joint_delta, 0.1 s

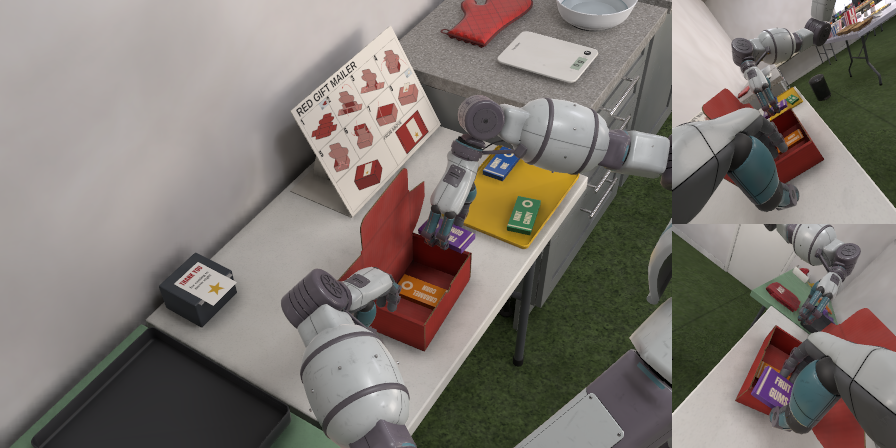R joints 37 31 -27 103 68 -83 -55, 604 -130 131, 8 -1 -100, 4 100 0, 50, tips 21 22 153, 30 92 154, 6 91 155. L joints 42 44 -36 100 90 -70 -58, 597 158 145, 1 -17 -99, -6 98 -17, 59, tips 21 -18 153, 30 -98 154, 6 -98 155. Torso joints 541. Base. Camera 22 942 1338, 46 -55 -69, -81 -58 -8

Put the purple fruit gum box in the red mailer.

R523455468486477494496485t501511498i500494499m500495499 L501501501501501500500501t500500500i500500500m500500500 T499 B500500500
